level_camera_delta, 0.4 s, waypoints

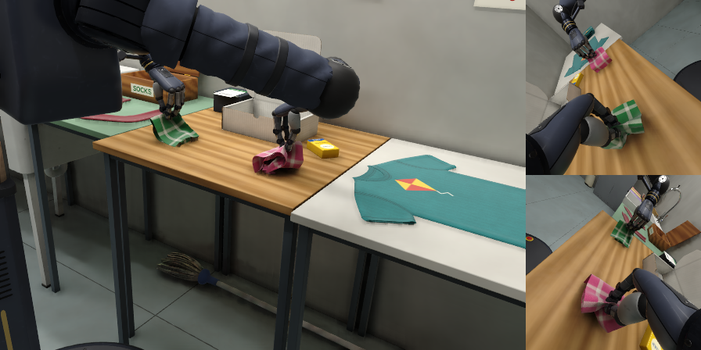R 77 372 1095, 0 100 0, -78 0 63, 0, tips 15 35 125, 20 50 125, 8 50 126, -13 47 122, -28 49 109. L -260 373 1309, 0 100 0, -86 0 50, 0, tips 14 -39 125, 20 -52 126, 6 -52 126, -12 -47 122, -28 -49 109. Base. Camera 445, 2 39 92, 100 -6 0

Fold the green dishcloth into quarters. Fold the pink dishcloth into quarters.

R542547470500500500500t504535483i499481491m497488494r500500500l500501500 L456547527500500500500t506463482i499520491m499511494r500499500l500500500 B500500500
